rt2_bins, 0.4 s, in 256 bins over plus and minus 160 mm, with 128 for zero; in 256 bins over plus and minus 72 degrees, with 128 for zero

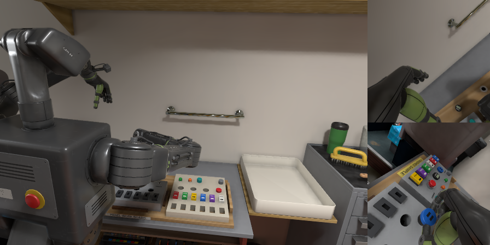R 464 46 99, 1 -1 -100, -21 98 -1, 18, tips 17 24 106, 17 69 108, 6 45 63, -11 43 56, -22 42 50. L 528 149 427, 0 0 -100, -100 0 0, 96, tips 15 12 123, 21 -106 124, 4 -106 125, -13 -107 122, -28 -104 102. Base. Camera -393 -434 681, 93 20 -31, 22 -98 3

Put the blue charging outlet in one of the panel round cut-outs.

0 109 117 117 128 128 149 247 128 128 128 128 128 128 128 128 128 128 128 128 128 128 128 128 128 128 128 128 128 0 128 128 128 128 128 128 128 128 128 128 128 128 128 128 128 128 128 128
